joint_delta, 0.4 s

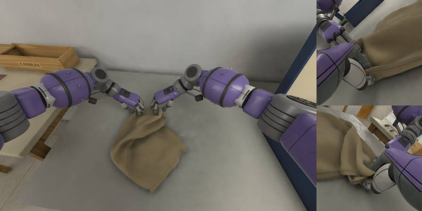R joints 91 24 -77 62 113 -62 -80, 543 -9 36, 0 17 -98, -18 97 17, 3, tips 16 42 123, 22 59 125, 4 60 124, -13 55 122. L joints 95 34 -88 60 127 -62 -93, 545 108 18, 1 -15 -99, 17 97 -14, 4, tips 16 -41 121, 21 -58 124, 4 -61 124, -13 -59 122. Torso joints 402. Base. Head 0 50. Camera 173 0 517, 64 0 -77, 0 -100 0

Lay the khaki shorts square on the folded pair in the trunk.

R500500500499500499499497t501511496i499489496m500497499r500500500 L499497499502497504503496t500492497i500506498m500505500r500502500 E500500
